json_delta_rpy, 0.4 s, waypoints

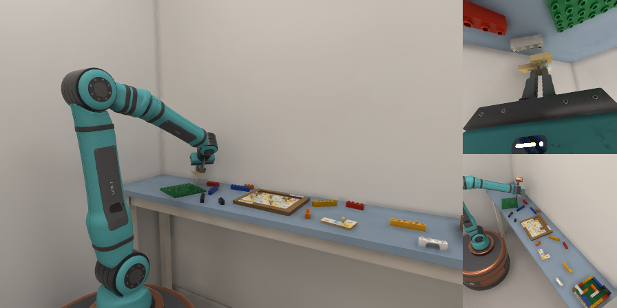R 616 28 83, 54 54 -64, -71 71 0, 10. Camera -596 -708 373, 90 41 -15, 42 -91 0

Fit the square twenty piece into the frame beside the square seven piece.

{"arm": {"position": {"x": -12.2, "y": -97.3, "z": -0.4}, "rotation": {"roll": -0.4, "pitch": 0.1, "yaw": -27.2}, "grip": 0.00}}
